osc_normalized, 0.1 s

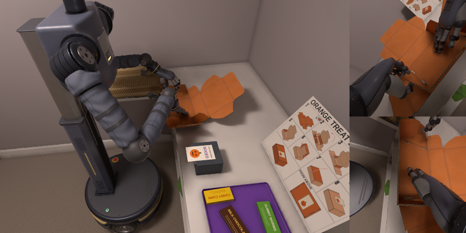R 365 -35 821, -12 -26 -96, 45 85 -29, 30, tips 55 104 75, 26 143 97, 4 154 101, -18 145 97, -39 123 85. L 371 209 868, 19 -5 -98, -93 31 -20, 30, tips 16 -34 121, 21 -76 125, 4 -83 125, -12 -85 121, -28 -87 110. Base. Camera 344 -847 1602, 3 74 -67, 100 -7 -3

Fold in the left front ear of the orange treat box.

[0.000, 0.000, 0.000, 0.000, 0.000, 0.000, 0.69, 0.000, 0.000, 0.000, 0.000, 0.000, 0.000, 0.000, 0.000, 0.000, 0.000, 0.000, 0.000, 0.000, 0.000, 0.000, 0.022, -0.066, 0.014, 0.000, 0.000, 0.000, 0.02, -0.011, 0.125, 0.028, 0.000, -0.033, 0.000, 0.000, 0.000, 0.000, 0.000, 0.016, 0.000, 0.000, 0.015, 0.000, 0.000, 0.000, 0.000]
